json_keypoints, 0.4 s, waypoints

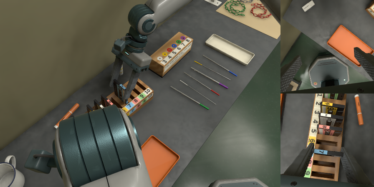R 614 -451 115, 32 28 -91, 64 -77 -1, 63. L 616 -69 282, 0 0 -100, 0 -100 0, 128. Camera 584 18 754, -5 -57 -82, -100 7 1
{"right": {"points": [575.6, -484.1, 223.9, 587.1, -419.2, 115.3, 640.5, -483.0, 114.7]}, "left": {"points": [616.7, -68.9, 401.9, 616.4, -142.6, 281.7, 616.4, 5.4, 282.1]}}

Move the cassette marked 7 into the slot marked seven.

{"right": {"points": [575.3, -483.9, 212.2, 590.4, -423.4, 103.6, 636.5, -478.6, 103.1]}, "left": {"points": [616.4, -68.9, 402.0, 616.2, -142.7, 281.9, 616.2, 5.3, 282.1]}}
